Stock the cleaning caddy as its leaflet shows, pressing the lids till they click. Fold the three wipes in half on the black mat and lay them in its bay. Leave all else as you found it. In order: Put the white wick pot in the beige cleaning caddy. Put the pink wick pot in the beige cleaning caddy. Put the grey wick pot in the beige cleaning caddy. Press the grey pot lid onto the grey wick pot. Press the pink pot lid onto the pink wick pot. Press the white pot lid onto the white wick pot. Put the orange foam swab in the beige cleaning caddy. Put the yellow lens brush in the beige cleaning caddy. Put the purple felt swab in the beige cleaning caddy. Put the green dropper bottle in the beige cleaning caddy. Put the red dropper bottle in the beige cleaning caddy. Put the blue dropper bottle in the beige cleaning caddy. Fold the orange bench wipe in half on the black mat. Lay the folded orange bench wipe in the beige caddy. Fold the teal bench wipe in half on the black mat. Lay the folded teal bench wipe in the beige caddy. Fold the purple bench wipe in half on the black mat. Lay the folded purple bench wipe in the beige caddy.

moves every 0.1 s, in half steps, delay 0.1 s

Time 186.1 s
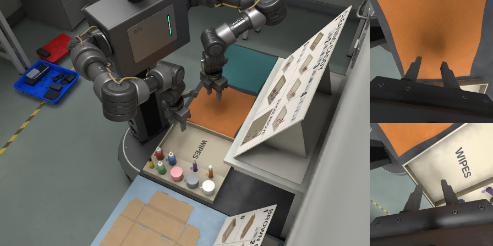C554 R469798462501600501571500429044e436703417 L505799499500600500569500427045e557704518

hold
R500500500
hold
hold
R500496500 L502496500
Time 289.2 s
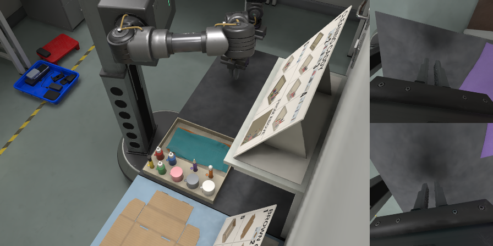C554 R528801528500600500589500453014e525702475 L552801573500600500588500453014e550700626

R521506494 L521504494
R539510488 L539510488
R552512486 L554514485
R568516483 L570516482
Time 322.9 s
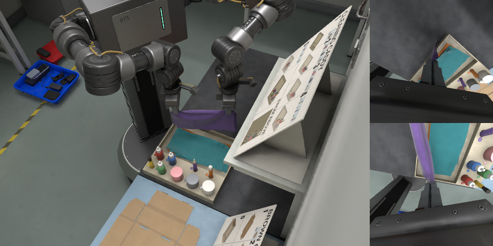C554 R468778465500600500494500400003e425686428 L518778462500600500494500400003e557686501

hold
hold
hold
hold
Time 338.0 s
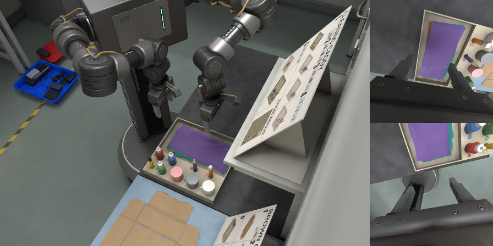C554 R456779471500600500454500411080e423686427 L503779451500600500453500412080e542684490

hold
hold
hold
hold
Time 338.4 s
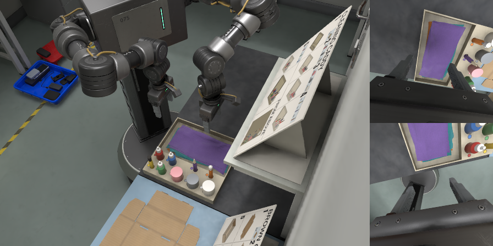C554 R456779471500600500454500411080e423686427 L502779451500600500453500412080e542684490

hold
hold
hold
hold
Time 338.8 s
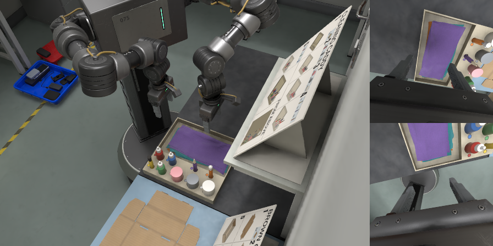C554 R456779471500600500454500411080e423686427 L502779451500600500453500412080e542684490

done
